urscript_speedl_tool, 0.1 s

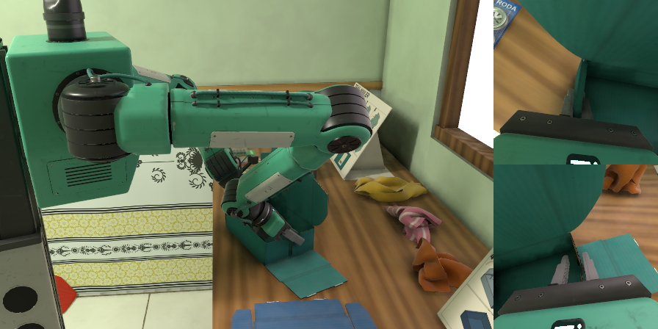R 118 617 1011, 70 67 25, 34 0 -94, 27. L 18 652 1207, 46 85 24, 47 0 -88, 9. Base. Camera 674, -1 38 93, 100 1 0

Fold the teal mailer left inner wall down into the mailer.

speedl(in_tool([0.021, 0.115, -0.146, 0.47, -0.58, -0.08]), a=5) # right
rq_move(223) # right
speedl(in_tool([0.000, 0.000, 0.000, 0.00, 0.00, 0.00]), a=5) # left
rq_move(244) # left
set_base([0.000, 0.000, 0.00])
